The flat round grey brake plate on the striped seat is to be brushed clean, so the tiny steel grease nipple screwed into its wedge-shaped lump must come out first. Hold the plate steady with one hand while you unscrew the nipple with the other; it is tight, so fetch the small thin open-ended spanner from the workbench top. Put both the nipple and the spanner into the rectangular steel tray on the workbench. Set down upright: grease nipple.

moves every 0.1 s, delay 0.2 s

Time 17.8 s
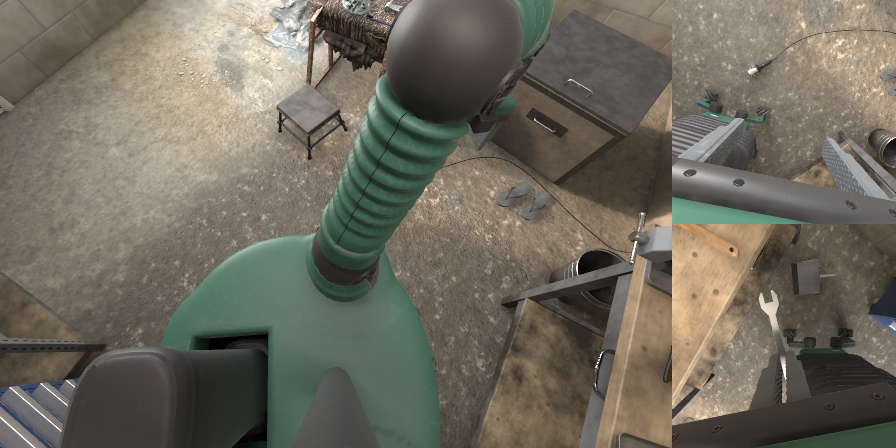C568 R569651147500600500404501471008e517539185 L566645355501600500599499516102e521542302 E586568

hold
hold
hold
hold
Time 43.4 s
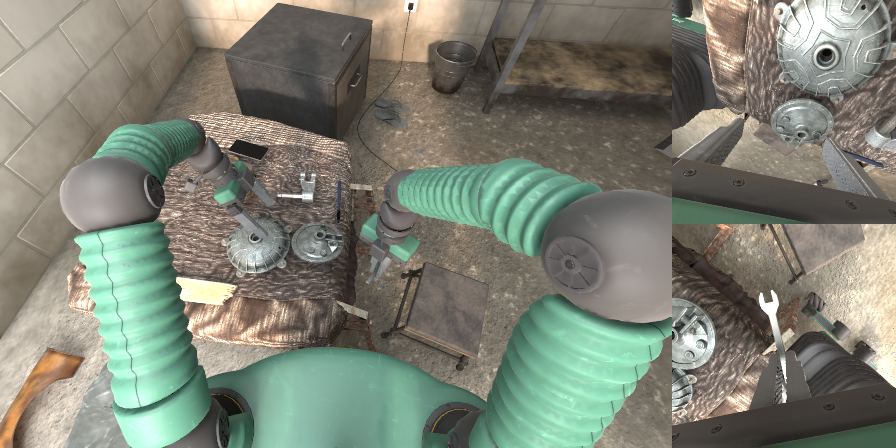C558 R521670325493599488579499439008e550550276 L458668361548586482504518598102e437570303 E503558

R450511521499485502500 L542518525497500490500
R452513521498485502500 L539525520497500489500
R460524517498486502500 L530534509497500491500
R471536512499487502500 L521542498498499493500
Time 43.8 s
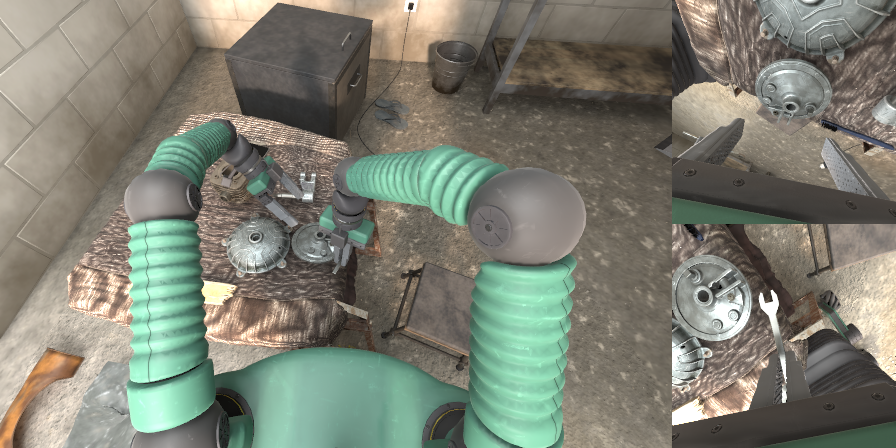C558 R500675333493598484591499458008e543561290 L475676372559577478507523597102e439588315 E503558

R485542506500491501500 L513542491499499496500
R496538502 L509536490e504519504
R502524500501499501500 L505521494
hold
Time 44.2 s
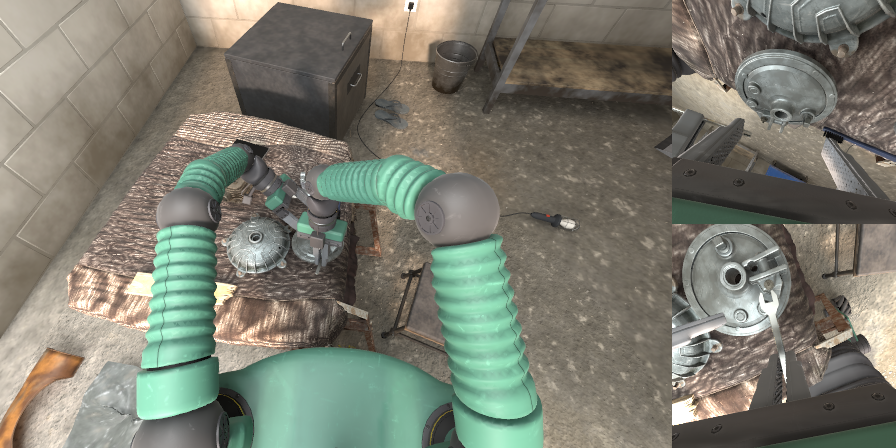C558 R490692338495598480596499473008e535578303 L484694371566571475509525596102e441606320 E503558

L500498499501500500500
hold
hold
hold
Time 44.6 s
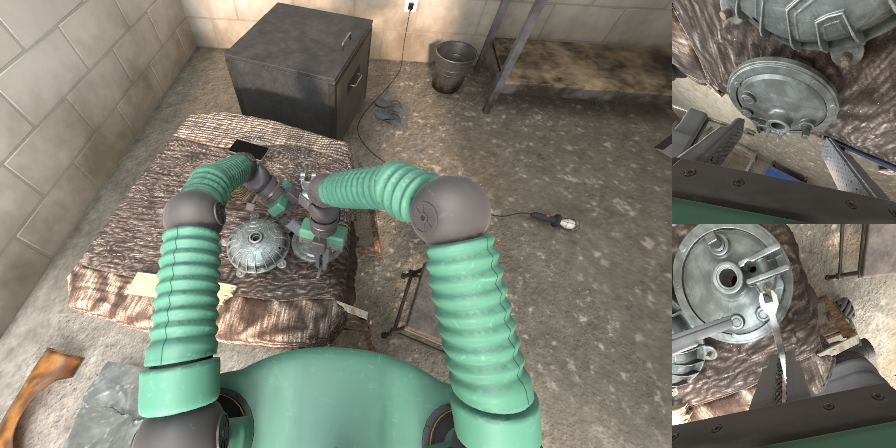C558 R490694338494598481596500473008e535579304 L484697371566571476509525596102e441607320 E503558

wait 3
R501500499 L505503497
R502501498 L508508495
R502502498 L510511494
R501502498 L510512494
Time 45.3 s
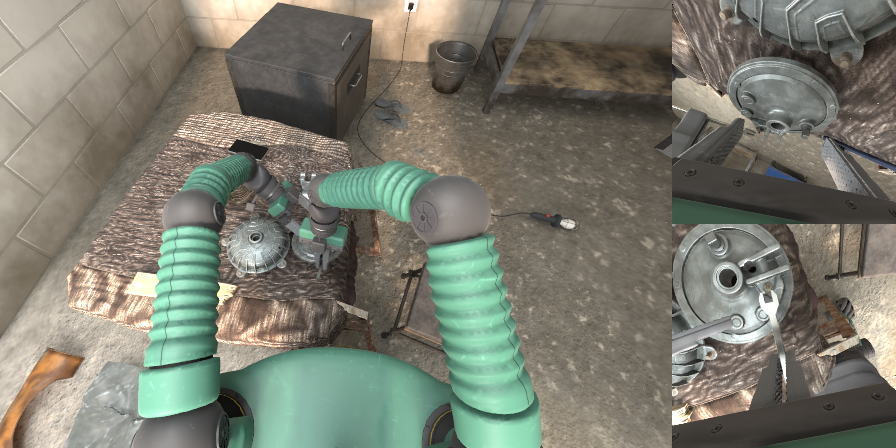C558 R490694338494598481596500473008e535579304 L485697370566571476509525596102e441607320 E503558

R501502498 L507511494
R501501498 L503508496
R501500498 L500505498
L500504499
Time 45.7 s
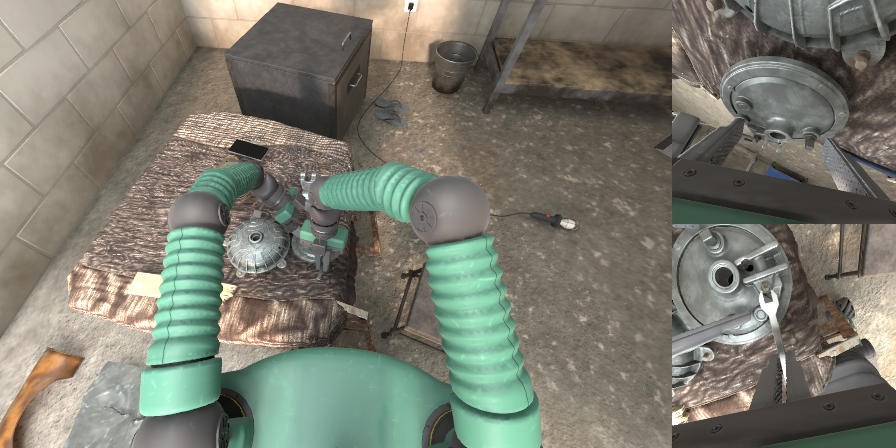C558 R490696337494598481596500473008e535580304 L489703368566571475509525596102e442608321 E503558

L500505499
L500506499
L500508499
L500511499
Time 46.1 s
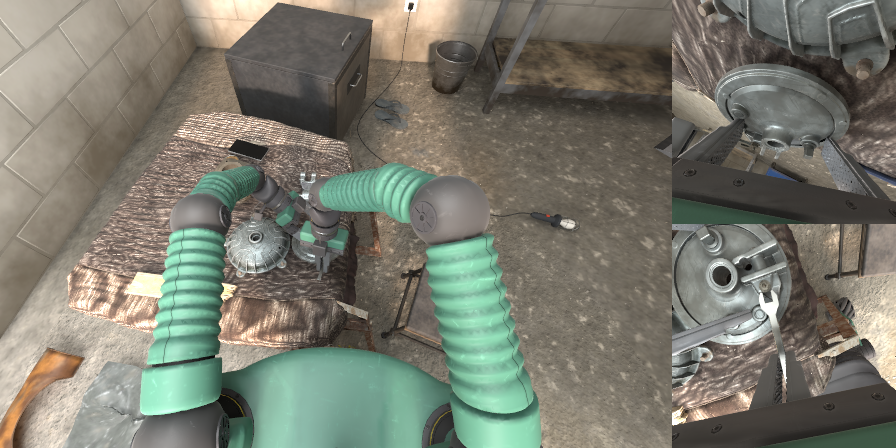C558 R490696337494598481596500473008e535580305 L489705368566571475509525596102e442610321 E503558

L500514498
L499517498
hold
hold
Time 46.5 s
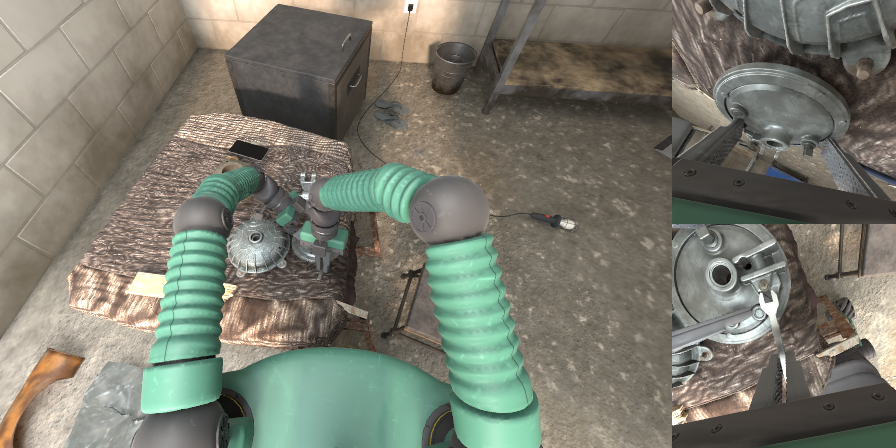C558 R490696338494598481596500473008e534580306 L489705369567570475509525596103e442613322 E503558

hold
L498517497501501503500
hold
R500500502
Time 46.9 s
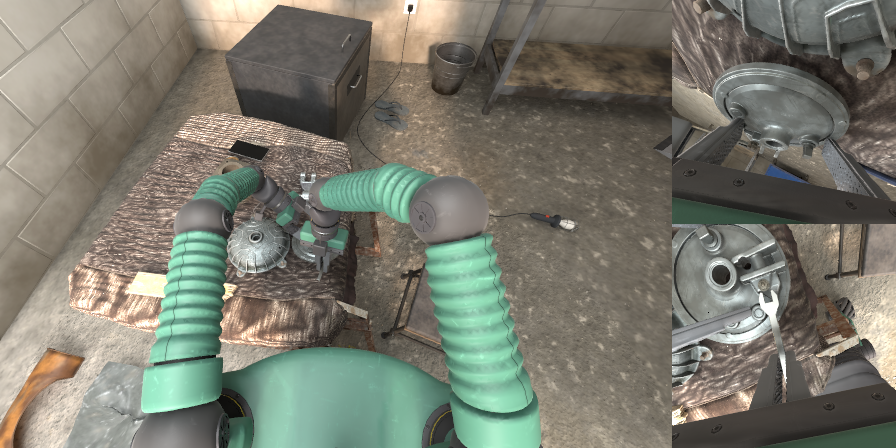C558 R490696338494598481596500473008e534580306 L489705370568569475509526596103e441614323 E503558

R499501503 L499517497
hold
hold
hold
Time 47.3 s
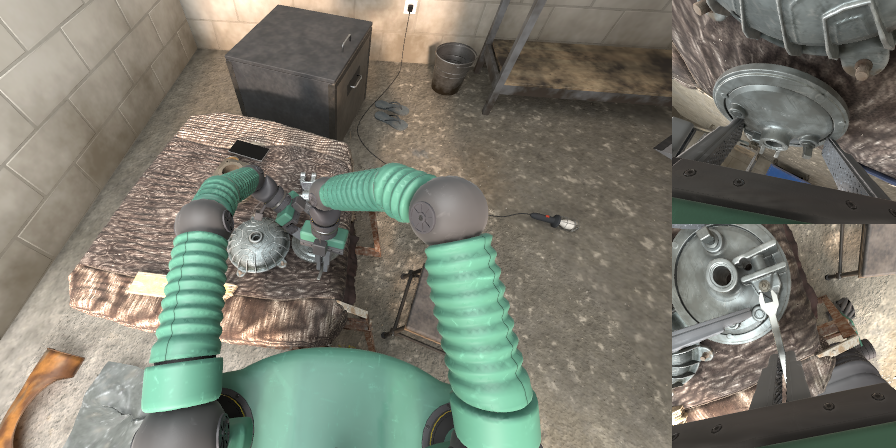C558 R490697339494598481596500473008e534581307 L489705370568569475510526596103e442615323 E503558

hold
R501501503
R501501504
R501501505
R501501504
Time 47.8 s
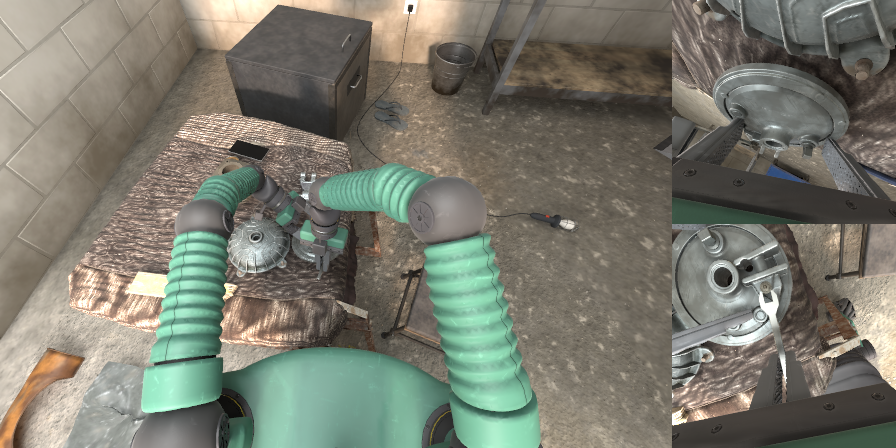C558 R490697339494598481596500473008e534581307 L489705370568569475510526596103e442615323 E503558

R501501504
R501501505
R501500505
R501500504
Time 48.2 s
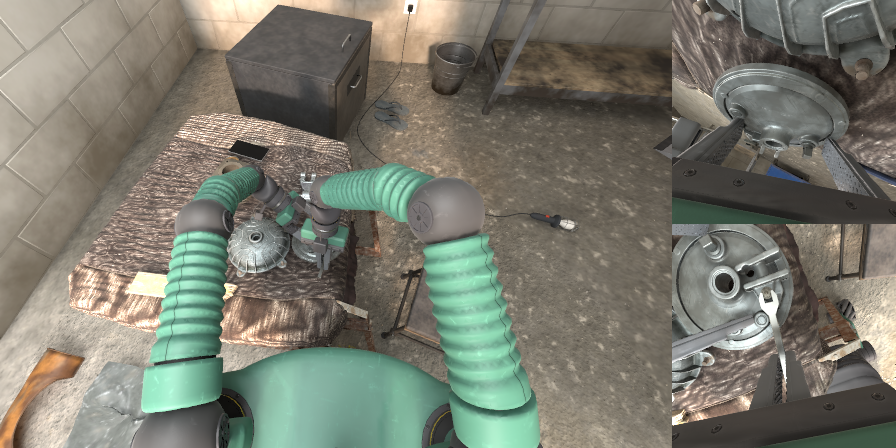C558 R490697341494598481596500473008e534583308 L489705370568569475510526596103e442615323 E503558

hold
hold
hold
R503500500500496501500
R506500500500492501500
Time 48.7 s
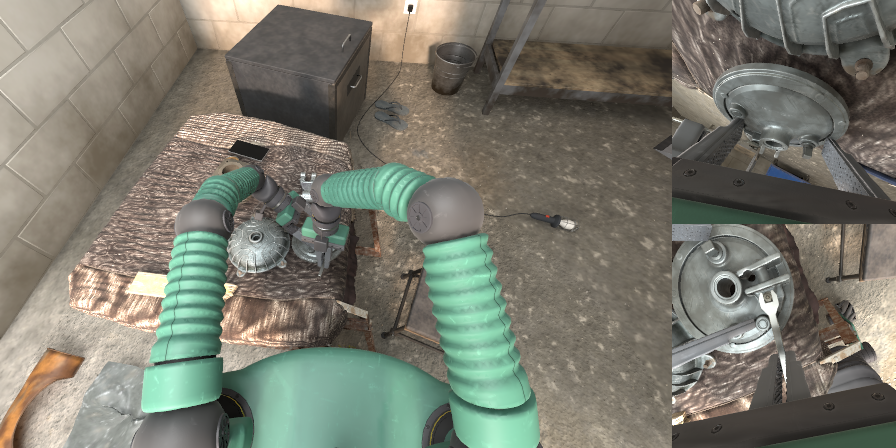C558 R491697342494598481596500473008e534583308 L489705370568569475510526596103e442615323 E503558

R508500500500491502500
R508500500500491502500
R508500499500491501500
R510501499500490501500
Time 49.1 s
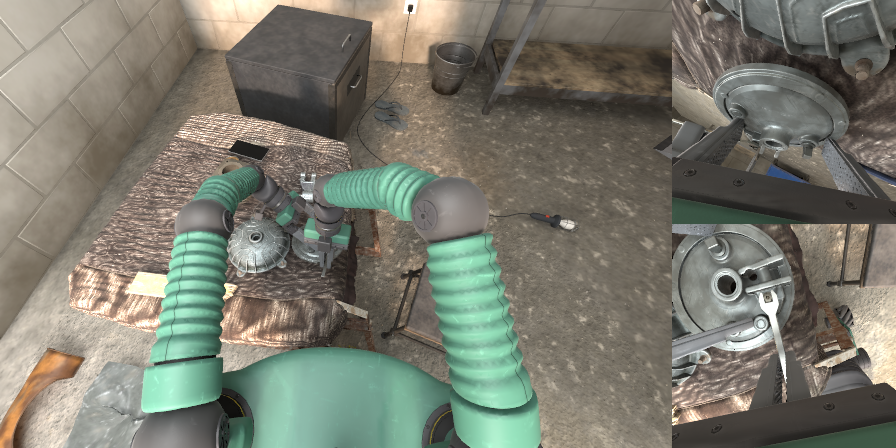C558 R493697341494598481598502482008e536583308 L489705370568569475510526596103e442615323 E503558

R510501500500489501500
R510501500500488502500
R509501500500488502500
R510501500500487501500
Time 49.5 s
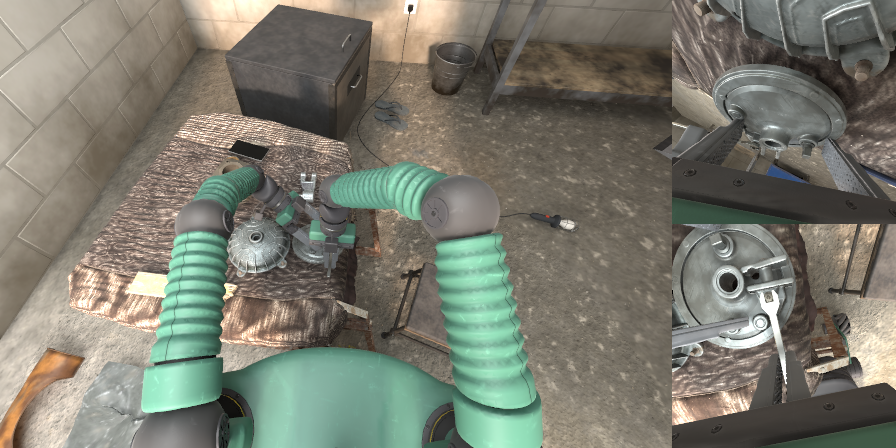C558 R495697341494598481600505493008e539582308 L489705370568569474510526596103e442615323 E503558

R510501500500487501500
R510501501500487502500
R510501501500486502500
R510501502500485502500
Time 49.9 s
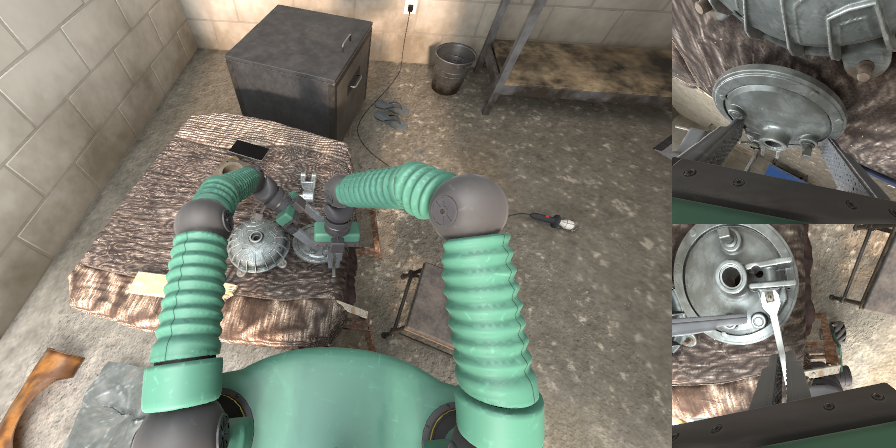C558 R498698341494598481600508506008e542582309 L489705370568569475509526596103e442614323 E503558

R510501502500485502500
R509502503500486502500
R508502504500486502500
R507502504501486502500
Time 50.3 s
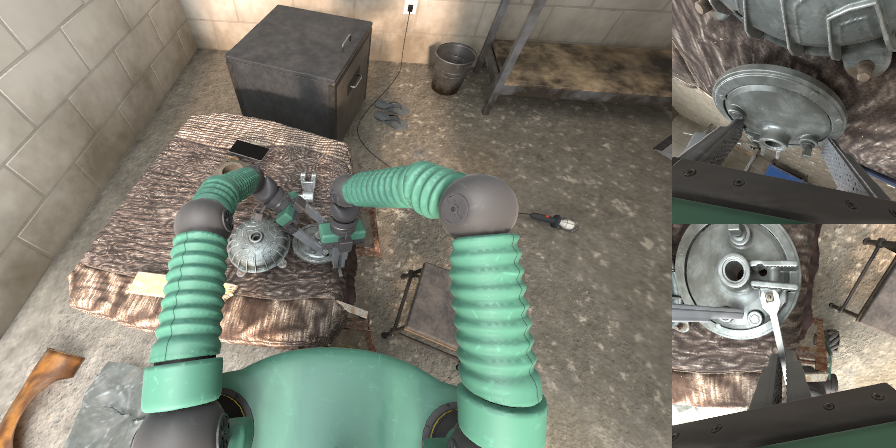C558 R501698342493598481597511522008e546583309 L489705370568569475509526596103e442614323 E503558

R507502505501486502500e511506503
R506502505500487503500e515509504
R505502505500488503500e515510504
R503502504500490502500e511508503
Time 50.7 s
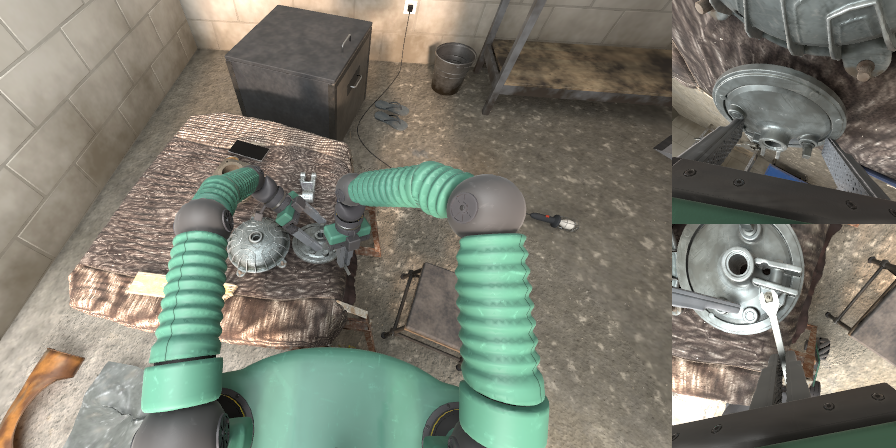C558 R505698343495598481591513540008e549584310 L488705370568569475509526596103e441614323 E503558

R501501503500494501500
hold
hold
hold
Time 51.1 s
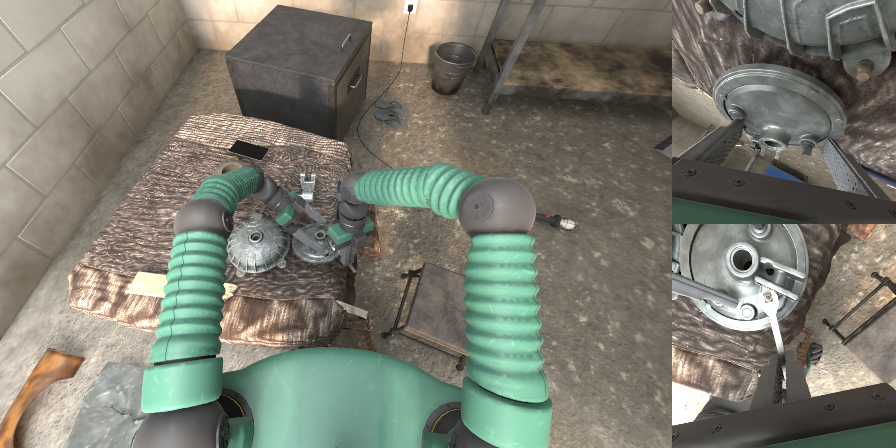C558 R507699344495598481584515552008e553587311 L488705370568569475509526596103e441614323 E503558

R499500499
R500499496e507500500
R502499494e510500499
R503498492e511499498
R503497482500501500500e515493495
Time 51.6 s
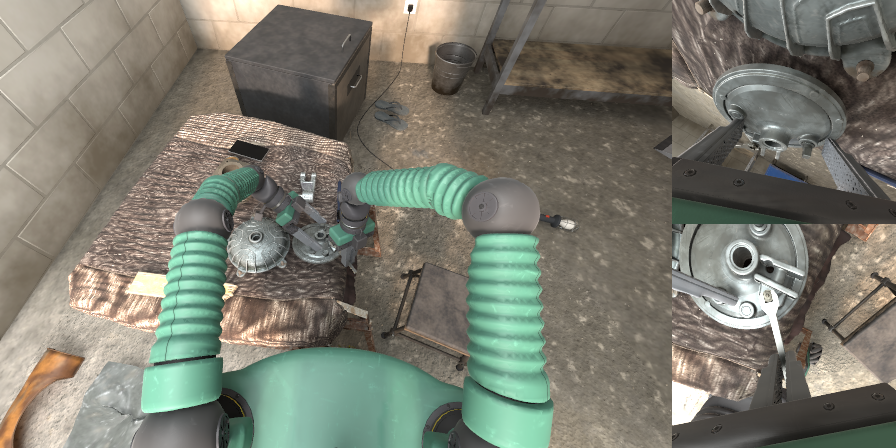C558 R508699343495598481584515552008e555587311 L488705370568569475509526596103e441614323 E503558

R502496473501503499500e514485491
R490501473504506498500 L499515497
R476508477505509498500 L499514497
R468512479506510497500 L499512497
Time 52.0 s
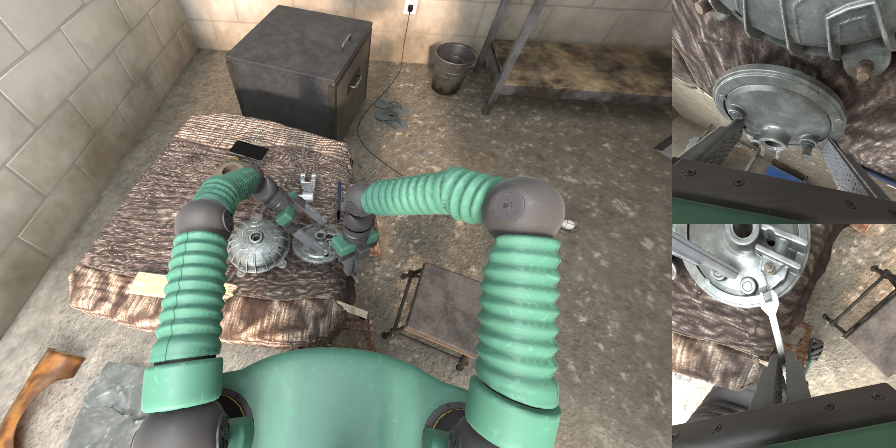C558 R508698335495598483586513549008e560584309 L488705370568569475509526596103e441614323 E503558

R467512479506511497500 L499510497
R468511479506511497500e455490492 L499509497
R469511480506510497500 L499507498
R474515483505509497500
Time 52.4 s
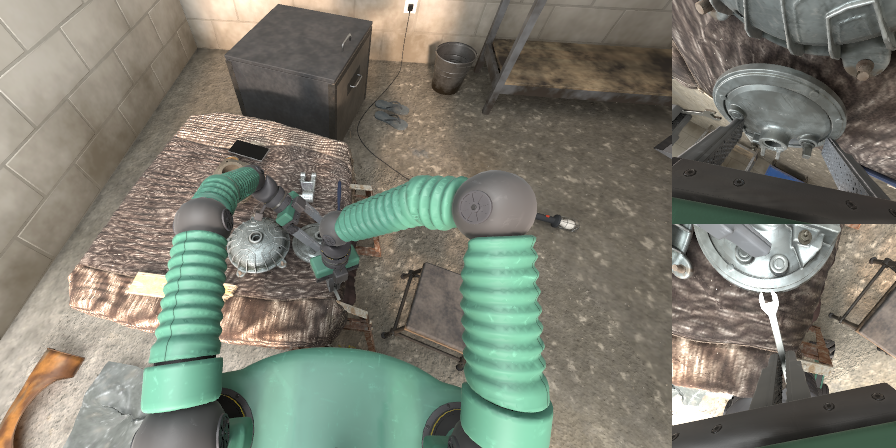C558 R496702325497600492593506537008e548578306 L489705369567570475509526596103e442613322 E503558

R480518487504507498500
R490518493
R497514498
R500511500
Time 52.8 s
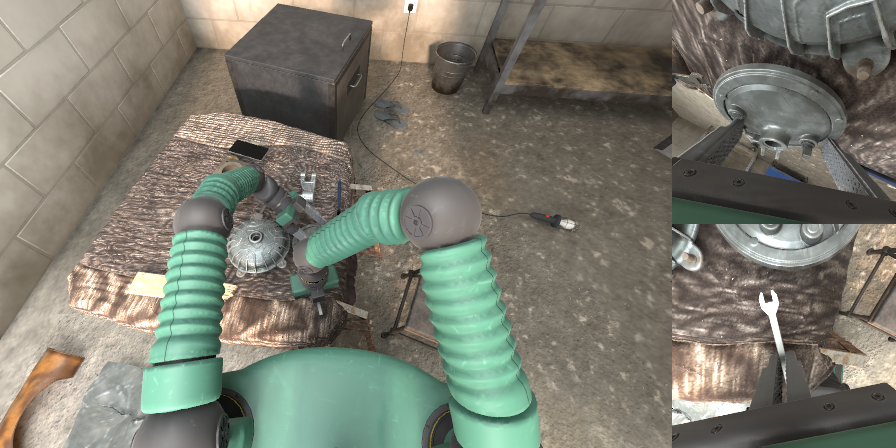C558 R486709318500600499597500526008e531578303 L489705369567570475509526596102e442613322 E503558

R500507500501500500510
R500503500
hold
hold
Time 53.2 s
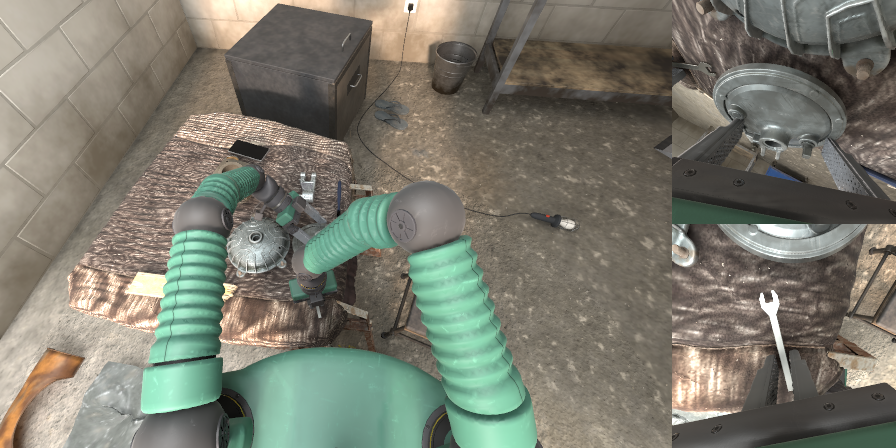C558 R485713318500600499597500526018e527581304 L489705369567570475509526596102e442613322 E503558

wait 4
R501500499
hold
hold
hold
R501486499500509501500
R500473499499520501500
R500472500499534501500
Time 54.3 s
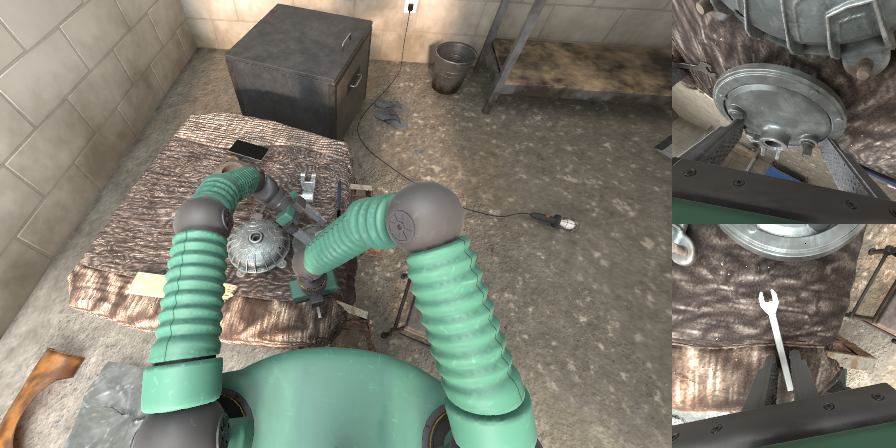C558 R486713318500600500597500525018e527579303 L489705369567570475509526596102e442613322 E503558

R500479501498547501500
R501484504498554501500
R502487507498555501500
R503490511499555501500
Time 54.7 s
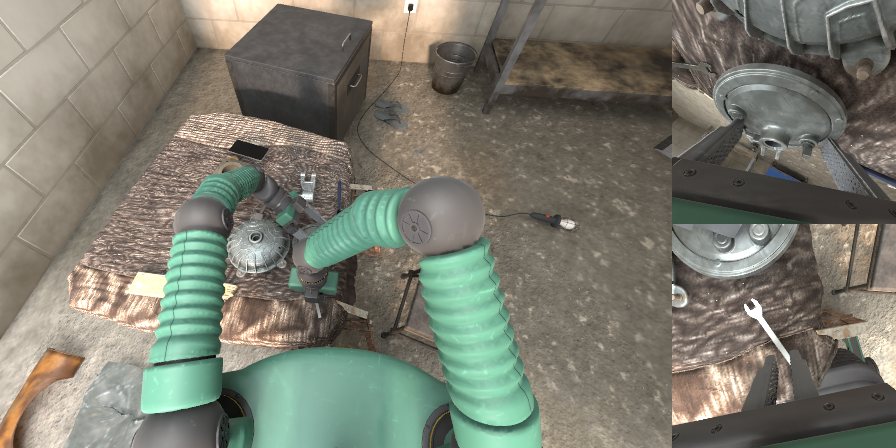C558 R486704318498600499598502480018e529572299 L489705369567570475509526596102e442613322 E503558

R503491515500555502500
R504492517501555501500
R505492517501555501500
R505493517501555501500e492497493
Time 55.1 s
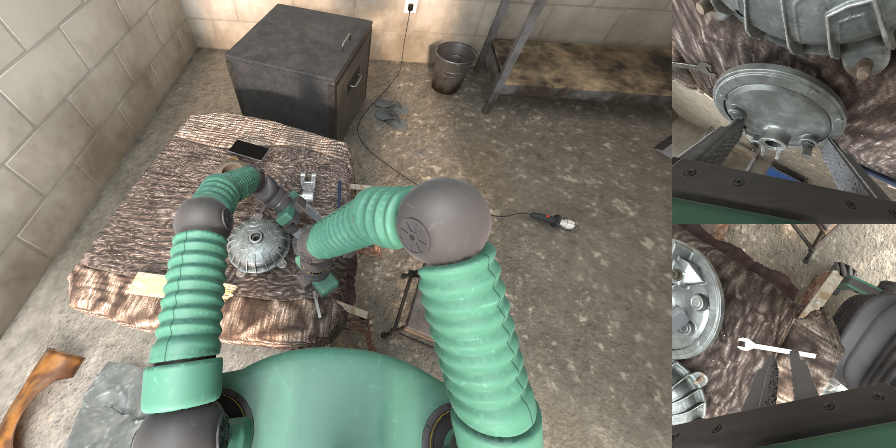C558 R487699323495600501544503410018e526567293 L489705369567570475509526596102e442613322 E503558

R505493518502555501500e497499497
R506493517502556501500e500500500
R506493517502556500500e500501501
R506492517501555500500e499502502
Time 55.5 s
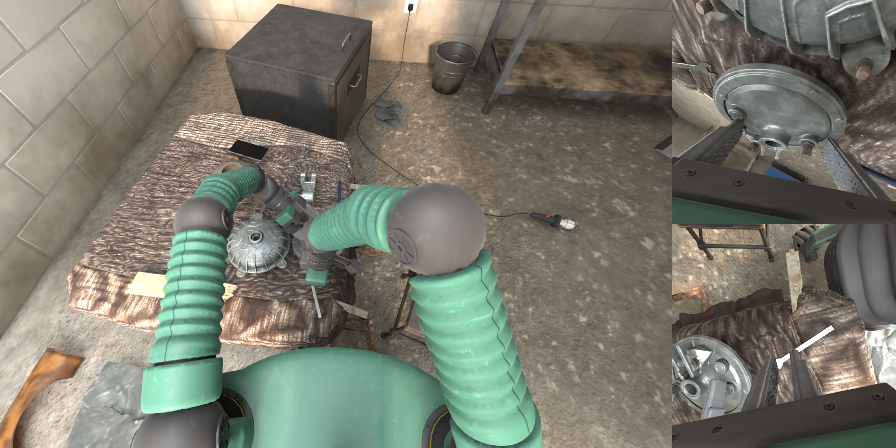C558 R489696331497600506466505406018e524566291 L489705369567570475509526596102e442613322 E503558

R506493516501555501500e498503502
R506493516502556500500e498505503
R506494515502556499500e498508506
R507497516501556498500e497511509
